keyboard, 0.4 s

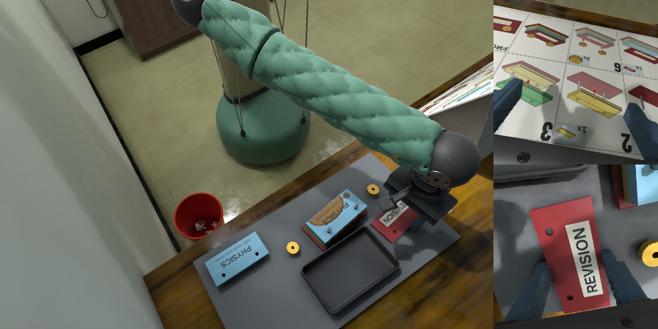R 268 632 259, 0 100 0, -62 0 79, 55. L 529 409 556, 0 100 0, 86 0 50, 110. Base. Camera 654, -9 84 54, 99 10 0

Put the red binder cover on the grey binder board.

R> a2 f1 x5
